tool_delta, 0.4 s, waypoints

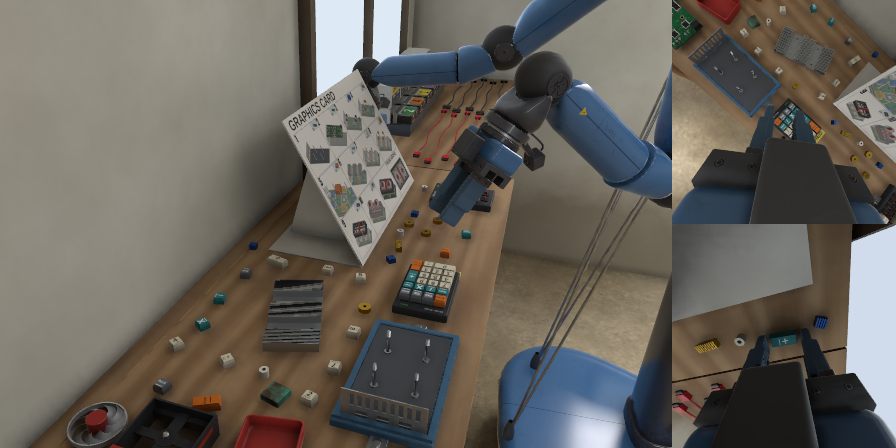R 76 545 1396, 0 100 0, -92 0 39, 47. L 161 373 752, -55 83 -13, -24 0 97, 28. Base. Camera 564, 0 47 88, 100 0 0

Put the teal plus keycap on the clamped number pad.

R500500502500500500485 L500500500 B500500500
